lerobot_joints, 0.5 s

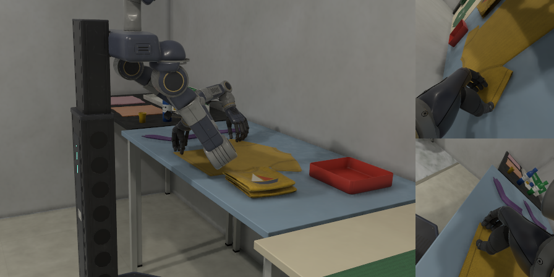R joints 9 36 -78 105 43 -72 -9, 270 135 22, 0 0 -100, 1 100 0, 36, tips 15 21 124, 21 72 125, 4 72 125, -12 73 122, -28 75 109. L joints -4 59 50 47 -6 -105 -113, 591 228 20, 8 1 -100, -6 100 1, 40, tips 15 -19 125, 21 -74 125, 4 -75 125, -12 -75 122, -27 -77 109. Torso joints 546. Base. Camera -499 -1603 564, 45 86 -25, 89 -46 2
{"right_j1.pos": 9.1, "right_j2.pos": 35.6, "right_j3.pos": -78.5, "right_j4.pos": 104.6, "right_j5.pos": 42.7, "right_j6.pos": -71.9, "right_j7.pos": -9.1, "right_grip.pos": 37, "right_thumb_x.pos": 14.8, "right_thumb_y.pos": 21.3, "right_thumb_z.pos": 124.4, "right_index_x.pos": 21.0, "right_index_y.pos": 72.0, "right_index_z.pos": 125.1, "right_middle_x.pos": 4.1, "right_middle_y.pos": 72.4, "right_middle_z.pos": 125.4, "right_ring_x.pos": -12.4, "right_ring_y.pos": 72.8, "right_ring_z.pos": 121.7, "right_little_x.pos": -27.5, "right_little_y.pos": 74.7, "right_little_z.pos": 109.0, "left_j1.pos": -3.9, "left_j2.pos": 59.1, "left_j3.pos": 50.4, "left_j4.pos": 46.8, "left_j5.pos": -6.0, "left_j6.pos": -104.7, "left_j7.pos": -113.1, "left_grip.pos": 42, "left_thumb_x.pos": 15.2, "left_thumb_y.pos": -19.0, "left_thumb_z.pos": 124.6, "left_index_x.pos": 21.0, "left_index_y.pos": -74.1, "left_index_z.pos": 125.2, "left_middle_x.pos": 4.1, "left_middle_y.pos": -74.8, "left_middle_z.pos": 125.0, "left_ring_x.pos": -12.4, "left_ring_y.pos": -74.9, "left_ring_z.pos": 121.7, "left_little_x.pos": -27.4, "left_little_y.pos": -77.0, "left_little_z.pos": 108.7, "t1.pos": 545.7, "forward.pos": 0.0, "left.pos": 0.0, "turn_left.pos": 0.0}

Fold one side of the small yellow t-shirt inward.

{"right_j1.pos": 9.2, "right_j2.pos": 35.0, "right_j3.pos": -79.1, "right_j4.pos": 103.7, "right_j5.pos": 42.0, "right_j6.pos": -71.1, "right_j7.pos": -9.7, "right_grip.pos": 37, "right_thumb_x.pos": 15.1, "right_thumb_y.pos": 21.7, "right_thumb_z.pos": 124.4, "right_index_x.pos": 21.0, "right_index_y.pos": 72.8, "right_index_z.pos": 125.5, "right_middle_x.pos": 4.1, "right_middle_y.pos": 72.4, "right_middle_z.pos": 125.4, "right_ring_x.pos": -12.5, "right_ring_y.pos": 72.8, "right_ring_z.pos": 121.8, "right_little_x.pos": -27.5, "right_little_y.pos": 74.6, "right_little_z.pos": 109.0, "left_j1.pos": -3.5, "left_j2.pos": 58.8, "left_j3.pos": 50.4, "left_j4.pos": 45.6, "left_j5.pos": -5.9, "left_j6.pos": -103.6, "left_j7.pos": -113.3, "left_grip.pos": 42, "left_thumb_x.pos": 15.1, "left_thumb_y.pos": -19.1, "left_thumb_z.pos": 124.7, "left_index_x.pos": 21.0, "left_index_y.pos": -73.7, "left_index_z.pos": 125.1, "left_middle_x.pos": 4.1, "left_middle_y.pos": -75.2, "left_middle_z.pos": 124.2, "left_ring_x.pos": -12.4, "left_ring_y.pos": -74.7, "left_ring_z.pos": 121.7, "left_little_x.pos": -27.4, "left_little_y.pos": -76.9, "left_little_z.pos": 108.7, "t1.pos": 545.6, "forward.pos": 0.0, "left.pos": -0.1, "turn_left.pos": 0.0}
